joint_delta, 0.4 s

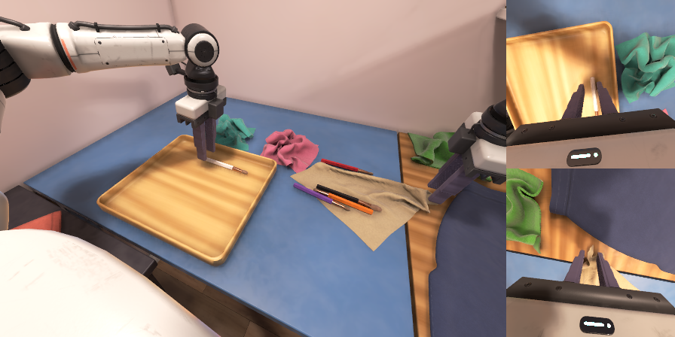R joints 105 17 -109 59 105 -78 -57, 628 -139 45, 15 1 -99, -98 -10 -15, 30. L joints 121 61 -120 96 99 -90 -52, 461 395 49, -1 11 -99, 99 12 0, 31. Torso joints 201. Base. Head 32 42. Camera 141 45 397, 63 39 -67, 53 -85 0

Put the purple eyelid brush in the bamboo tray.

R547557505611515462615500 L501427525490566513533501 B500500500 E501500
